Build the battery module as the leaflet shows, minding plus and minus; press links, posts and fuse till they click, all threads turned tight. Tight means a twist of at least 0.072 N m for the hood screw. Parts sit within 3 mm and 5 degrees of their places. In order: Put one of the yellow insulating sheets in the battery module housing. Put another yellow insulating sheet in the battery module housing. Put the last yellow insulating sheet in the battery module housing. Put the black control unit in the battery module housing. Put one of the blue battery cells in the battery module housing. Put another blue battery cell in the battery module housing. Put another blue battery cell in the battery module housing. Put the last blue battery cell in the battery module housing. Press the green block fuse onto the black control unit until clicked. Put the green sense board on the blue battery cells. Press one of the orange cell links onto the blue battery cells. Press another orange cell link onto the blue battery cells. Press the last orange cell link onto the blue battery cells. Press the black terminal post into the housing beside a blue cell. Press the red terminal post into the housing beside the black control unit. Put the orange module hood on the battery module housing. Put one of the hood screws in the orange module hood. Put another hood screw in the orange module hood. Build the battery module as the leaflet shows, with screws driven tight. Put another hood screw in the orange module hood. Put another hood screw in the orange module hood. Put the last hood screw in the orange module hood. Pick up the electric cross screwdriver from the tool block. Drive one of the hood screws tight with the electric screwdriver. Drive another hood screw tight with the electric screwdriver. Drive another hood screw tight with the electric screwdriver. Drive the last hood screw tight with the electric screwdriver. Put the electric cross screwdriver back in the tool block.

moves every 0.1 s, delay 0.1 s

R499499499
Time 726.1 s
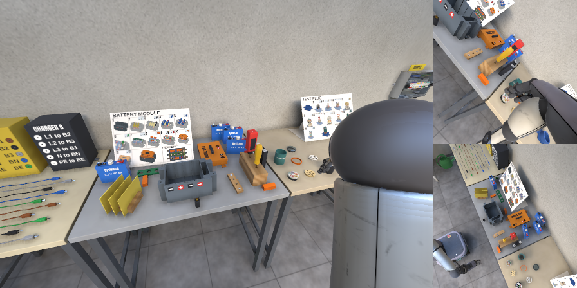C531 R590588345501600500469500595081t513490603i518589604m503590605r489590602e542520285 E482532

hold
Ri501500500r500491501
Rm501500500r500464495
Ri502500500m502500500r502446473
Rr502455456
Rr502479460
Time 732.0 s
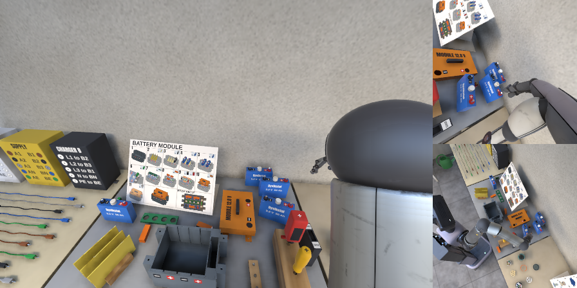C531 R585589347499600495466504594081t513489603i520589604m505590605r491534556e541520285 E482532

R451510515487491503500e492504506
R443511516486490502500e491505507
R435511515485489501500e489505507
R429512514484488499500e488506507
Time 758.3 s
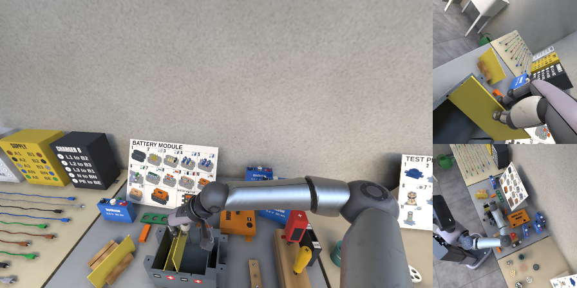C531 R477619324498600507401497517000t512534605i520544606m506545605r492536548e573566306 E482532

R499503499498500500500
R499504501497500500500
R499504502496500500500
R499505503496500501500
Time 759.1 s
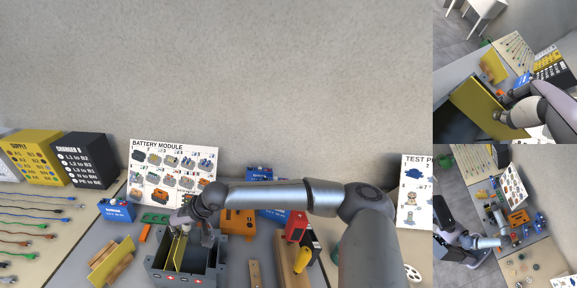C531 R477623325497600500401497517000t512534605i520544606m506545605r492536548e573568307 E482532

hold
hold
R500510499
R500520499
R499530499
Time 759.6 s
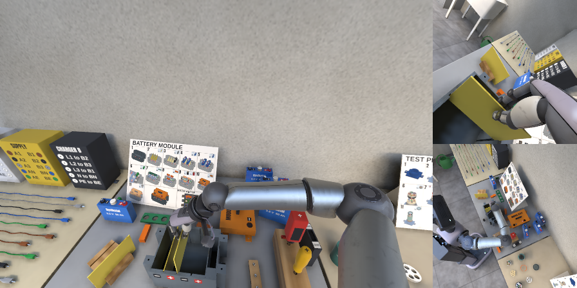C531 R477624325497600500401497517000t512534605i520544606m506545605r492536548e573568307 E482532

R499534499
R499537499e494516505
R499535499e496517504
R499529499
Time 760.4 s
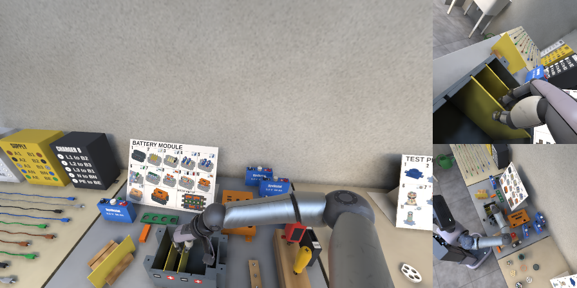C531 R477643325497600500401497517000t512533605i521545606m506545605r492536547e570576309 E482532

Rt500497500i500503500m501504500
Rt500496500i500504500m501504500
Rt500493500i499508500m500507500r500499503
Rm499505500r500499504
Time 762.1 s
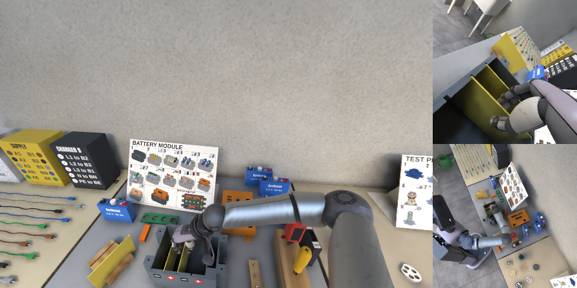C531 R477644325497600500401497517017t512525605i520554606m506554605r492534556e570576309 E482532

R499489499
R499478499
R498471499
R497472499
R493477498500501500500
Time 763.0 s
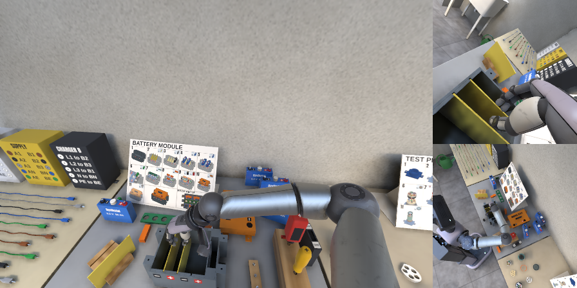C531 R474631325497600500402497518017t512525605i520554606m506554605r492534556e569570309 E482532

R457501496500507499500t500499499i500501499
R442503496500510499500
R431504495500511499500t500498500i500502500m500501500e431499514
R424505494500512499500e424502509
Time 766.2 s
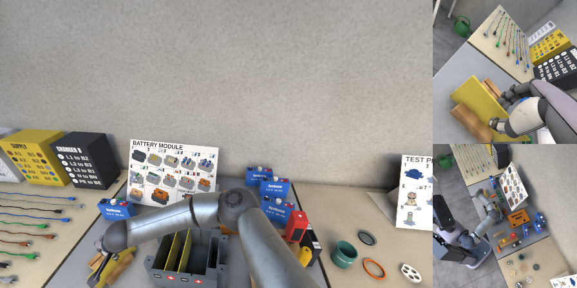C531 R421643321498600501412497547022t512522605i520556605m506557605r492534556e515577312 E482532

hold
Rt501506500i500494500m500495500
Rt500505500i500494500m500495500
Rt500505500i500494500m500495500
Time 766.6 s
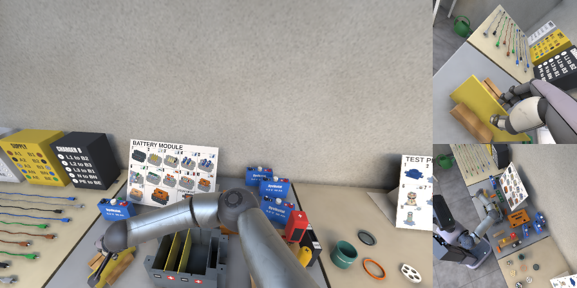C531 R421643321498600501412497547012t513528605i520552606m505552605r492534556e515577312 E482532

Rt500505500i500494500m500495500
R500499499t500505500i500494500m500495500
Rt500505500m500495500
Rt500502499i500497499m500499500
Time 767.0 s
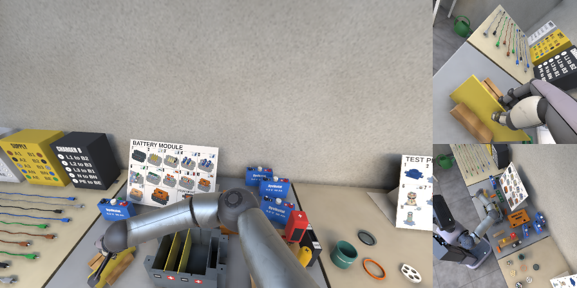C531 R421643321498600501412497547002t513532605i520546606m505547605r492534556e515577312 E482532

Rt500507497i499496498m500499498r500500499
Rt501510496i499495498m500498498r500500497
Ri499497498
Rt501509497
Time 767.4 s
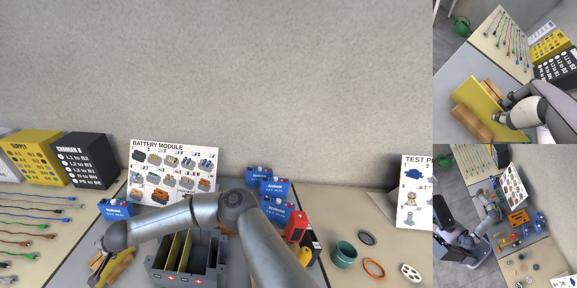C531 R421643321498600501412497547000t513532605i520543606m505545605r492534555e515577312 E482532

Rr500500498
R500497499t501512496i499497498m500498499r500500498
R500488499t502516494i499494497m499496498r500500498
R500475499t502517494r500500498
R503459499500499500500r500500498
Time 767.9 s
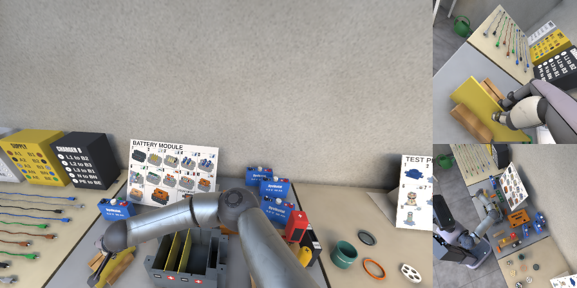C531 R421642321498600501412497547000t513532605i520543606m505544604r492534551e515576312 E482532

R508447499501498500500m500496498r500500498e515473502
R523441499501496500500e532471505
R541442500501494500500
R559454501501491499500i498496498r500501499
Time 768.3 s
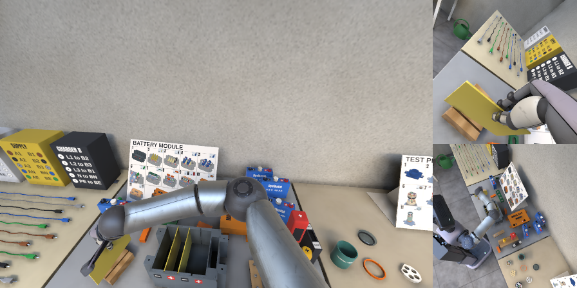C531 R424627321497600502411497545000t512533605i520542605m505545605r492534549e520568313 E482532

R572468502502489499500e575484503
R579480502502487499500e582494498
R581486502502487499500e586500491
R582488501502487499500t504516494i499496498m500494497r500501499e585504483
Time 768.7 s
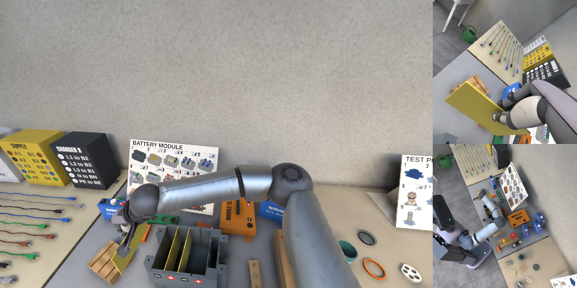C531 R445614322498600504406496535000t512533605i519542605m505545605r492535548e543561314 E482532

R581489501502487499500e582510476
R579493501502487499500e577515470
R574499501502488499500e568518466
R554512500501491499500e548518473
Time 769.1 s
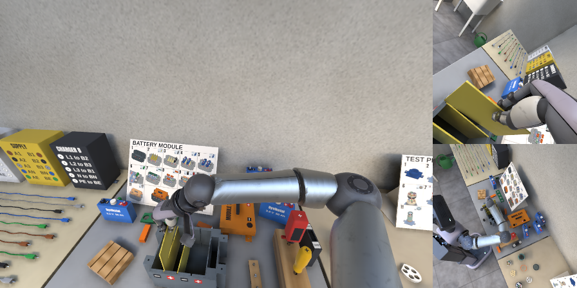C531 R472610323497600506402496520000t512533605i519542605m506545605r492536547e570564308 E482532

R532522499
R513520499
R504512500
hold
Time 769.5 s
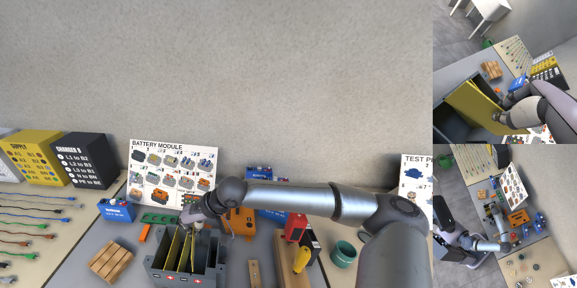C531 R486615323497600507401496512000t512533605i519542605m506545605r492536547e582569301 E482532

hold
hold
hold
hold
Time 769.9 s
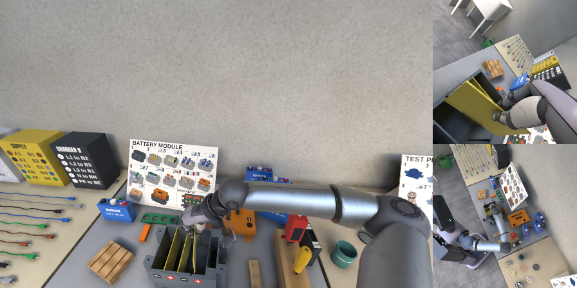C531 R487617323498600507401497512000t512533605i519542605m506545605r492536547e583569300 E482532

hold
R498499500
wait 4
R498501499501505499500
R497502499501511497500t505517493i500497498
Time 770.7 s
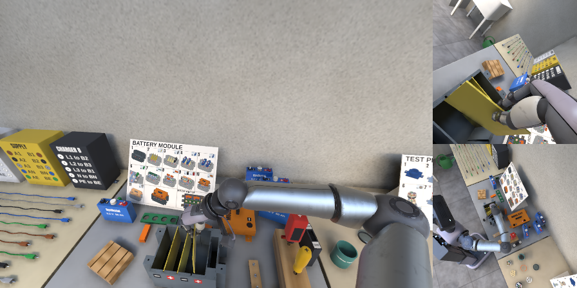C531 R487617323498600507401497512000t512533605i519542605m506545605r492536547e583569301 E482532

R496502499501514497500
R497501499500513497500
R498501499500508498500
R499500499500504499500m498493496
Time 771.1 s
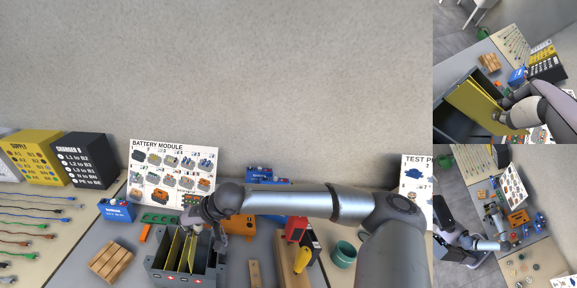C531 R486617323501600508403499523000t513533605i520542606m506545605r492536547e581568301 E482532

hold
hold
Rm500494497
hold
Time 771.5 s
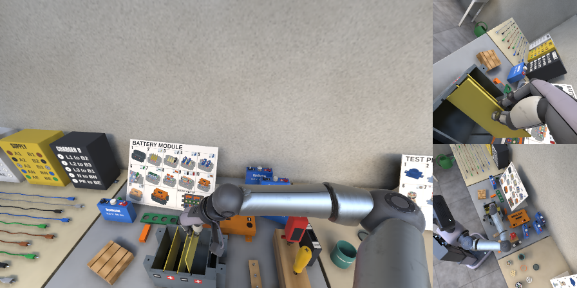C531 R486618323502600507404500529000t513533605i520543606m504545604r492536547e581567302 E482532

R499499499500498500500
R500499499498495499500
R500499500498493500500
hold
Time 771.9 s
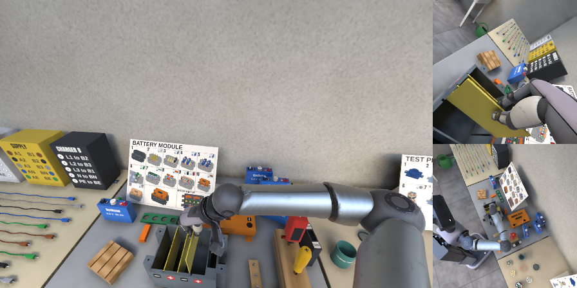C531 R486617323502600507404500528000t513533605i520543606m505545604r492536547e581567302 E482532

hold
R499499499
hold
hold
hold
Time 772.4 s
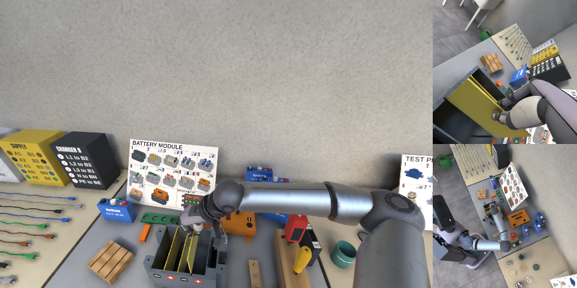C531 R486617323502600506403501522000t513533605i520543606m505545604r492536547e581567302 E482532

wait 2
R499500499
R499502499
R499504499
R499505499
R499505498
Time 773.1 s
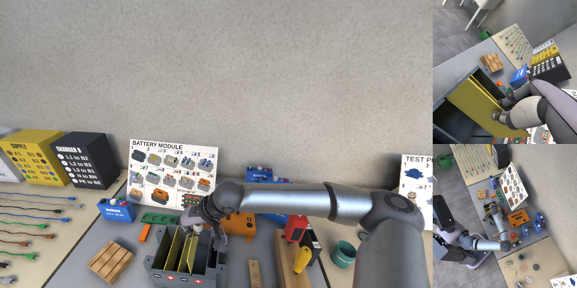C531 R486618323502600506403501522000t513533605i520543606m505545604r492536547e581568302 E482532

R500505498
R500504498499501499500
R500503500497501500500
R499503501496500500500
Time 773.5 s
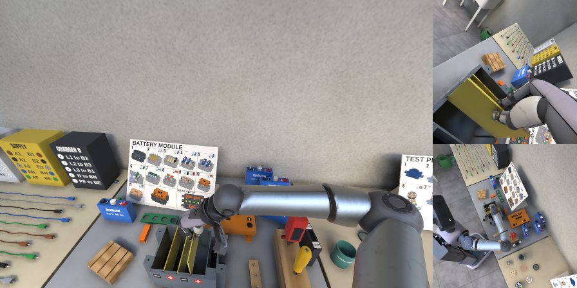C531 R486620323502600505403501523000t513533605i520543606m505545604r492536547e581568302 E482532

R499504503496500500500
R499505503496500500500
R499504503
R499503501
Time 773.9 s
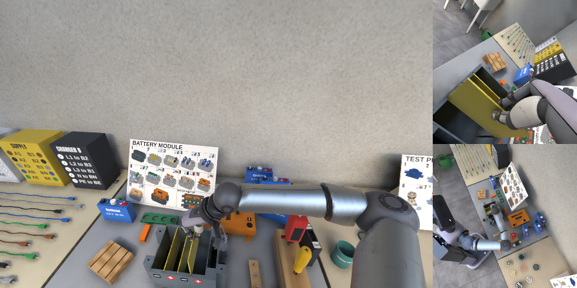C531 R486621324502600501403502523000t513533605i520543606m505545604r492536547e580569302 E482532

hold
hold
hold
R500509500499500501500
R500520500
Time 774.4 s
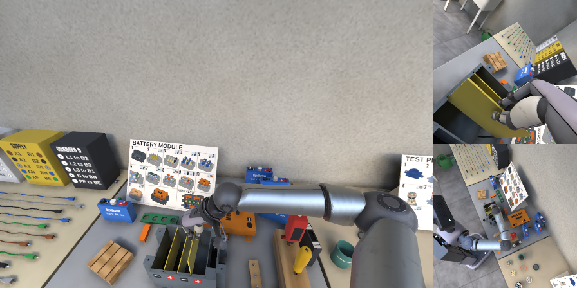C531 R486622324502600499403502523000t513533605i520543606m505545604r492536547e580569303 E482532

R500530500499499501500e500514502
R500535500e499516503
R500537499t503516494i498495498
R499536499
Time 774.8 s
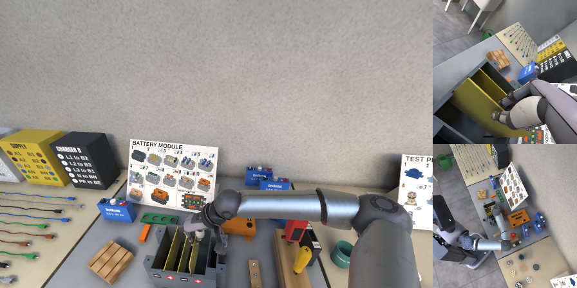C531 R487631324501600498402501522000t513533605i520543606m505545604r492536547e580573303 E482532

R499530499
R499522499t503513496i499497499m499496498
R500512499t501504499i500499500m500498500
Rt500499500i500501500m500501500
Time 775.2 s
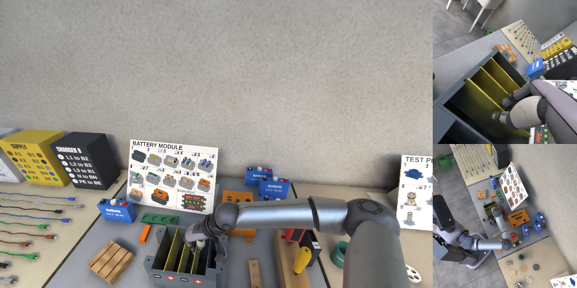C531 R487642324501600498402501522000t513533605i520543606m505545604r492536547e578577305 E482532

Rt500498500i500502501m500502500
R499500499t500497500i500504501m500504500
Rt501496500i500505501m500505500
Rt500493499i501515499m500508500r500499504
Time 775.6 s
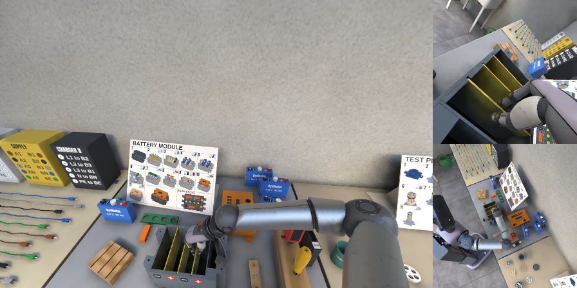C531 R487644324501600499402501522002t512530605i520544606m505546605r492536547e578577305 E482532

Rt500495499i500513500m500505500r500498505
Ri500509499r500498506
Rt500499500i500501499r500499505
hold
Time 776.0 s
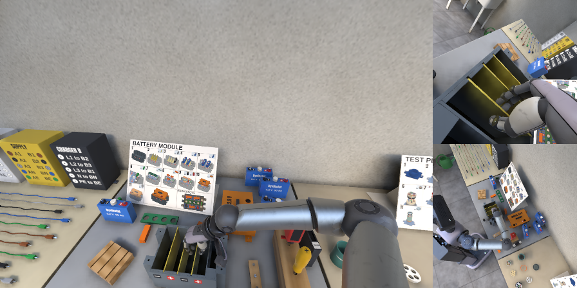C531 R487644324501600498402501522018t513525604i520556606m505553605r492534552e578577305 E482532

hold
R500489499m500501501
R500476499r500500501
R499459499
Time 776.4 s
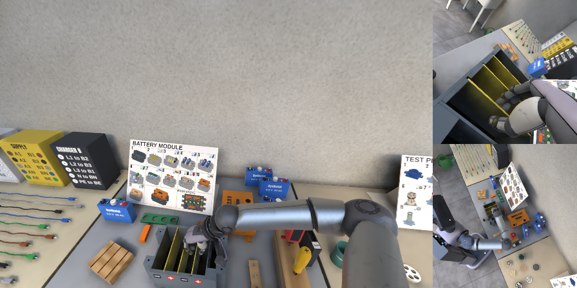C531 R487644324501600498402501522017t513524605i520555605m505553605r492534555e578577305 E482532

R501447499m500501500e507484493
R512440501499500500500e516486486
R527440503497499500500t500498500i500502500m500502500
R547451505495497501500
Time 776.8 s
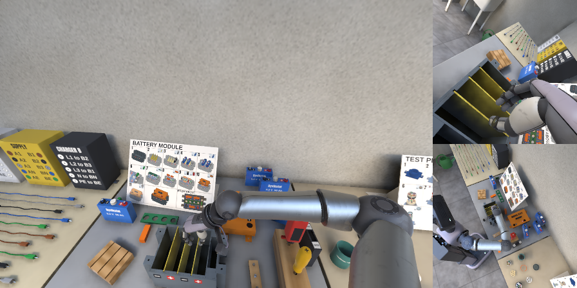C531 R488627325501600498402501522018t513524605i520555605m505555605r492534556e581572302 E482532

R562463506493496501500t500497500i500503500m500503500
R572473507491496501500
R575476508491495501500t500497500i500503500m500503500
R575478508491495501500
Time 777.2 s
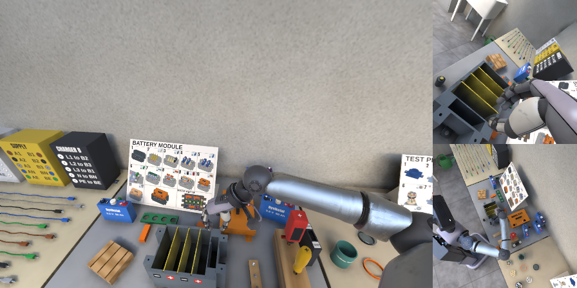C531 R506613327500600491402502519023t513522605i520557605m505558605r492534556e593572291 E482532

R575478509491495501500t500497500i500503500m500503500
R576479509491496500500t500497500
R577479509491496500500t500497500i500503500m500503500
R577479509492496500500t500497500
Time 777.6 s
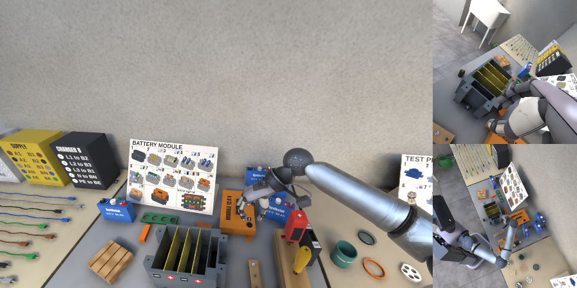C531 R532605329499598481401502513029t512519605i520560605m505561606r492534556e600575280 E482532

R577478509492495501500t500497500i500503500m500503500
R577479509492496501500t500497500
R576483509491496501500t500497500i500503500m500503500
R571500509491496500500
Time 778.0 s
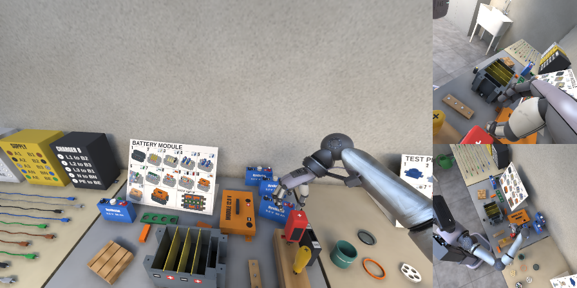C531 R558598332498596472400500508036t512515605i520563605m505564606r492534556e602576277 E482532

R563521508492496500500
R543547506
R524565503497499499500
R509573501
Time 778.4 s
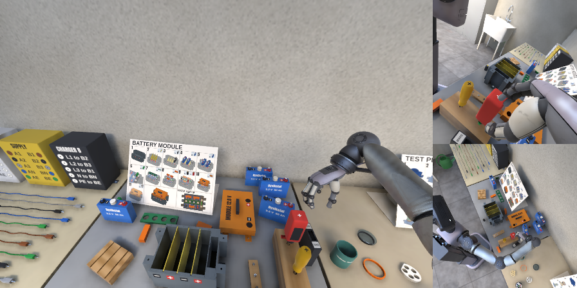C531 R577600334498593464400499504039t512514605i520565605m505566606r492534556e600575279 E482532

R503570500
R500557500
R499541500
R499523499
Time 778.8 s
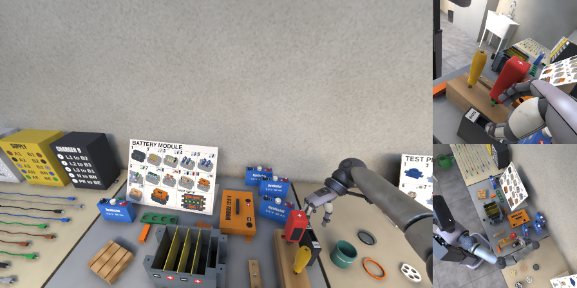C531 R582625334499593462400500503039t512514605i520565605m505566606r492534556e600578280 E482532

hold
R499502499
hold
hold
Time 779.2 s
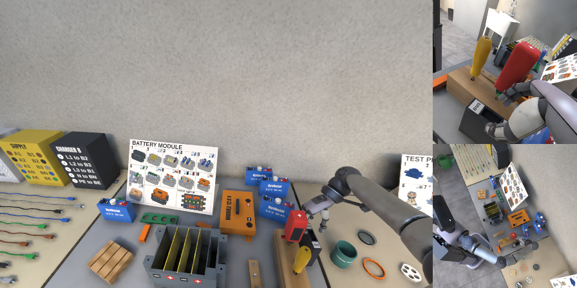C531 R582631334499593463400500503039t512514605i520565605m505566606r492534556e600579280 E482532

R500509498
R500518497500501500500
R501524497
R500521498
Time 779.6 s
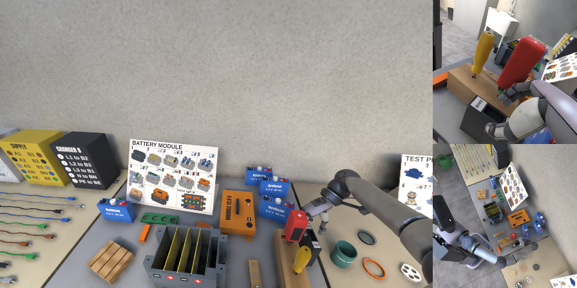C531 R582635334499593463400500504039t512514605i520565605m505566606r492534556e600579280 E482532

R499514499
hold
hold
Rt500505500i500495500m500495500
